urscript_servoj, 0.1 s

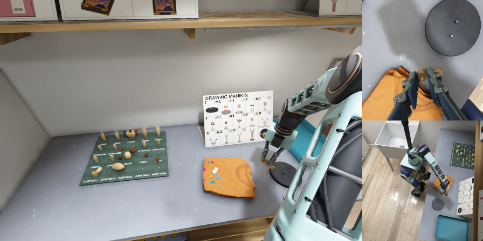R joints 35 36 10 99 -8 46 17, 482 -234 893, 0 0 -100, -61 -79 0, 19. Torso joints 344. Base. Head 3 39. Camera 6 139 1492, 78 4 -63, 5 -100 0
servoj([0.6083, 0.6223, 0.1750, 1.7299, -0.1467, 0.8045, 0.2986])
rq_move(220)
set_torso([0.344])
set_base([0.000, 0.000, 0.0000])
set_head([0.0498, 0.6798])

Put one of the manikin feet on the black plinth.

servoj([0.6555, 0.6933, 0.1325, 1.6194, -0.1211, 0.8350, 0.3113])
rq_move(255)
set_head([0.0516, 0.6804])
